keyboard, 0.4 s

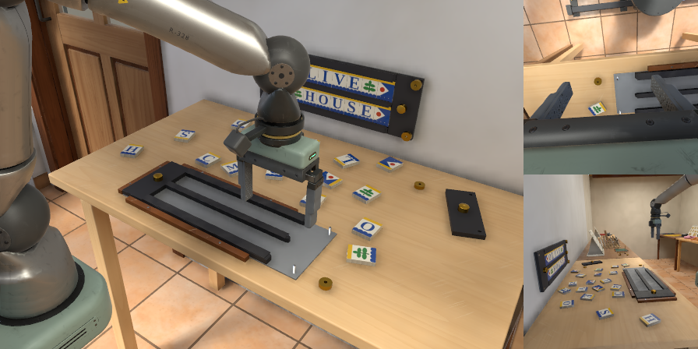R 25 427 592, 0 100 0, -81 0 59, 110. Base. Camera 1512, 0 53 85, 100 0 0

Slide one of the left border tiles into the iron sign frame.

> a1 f3 w15 q4 x46
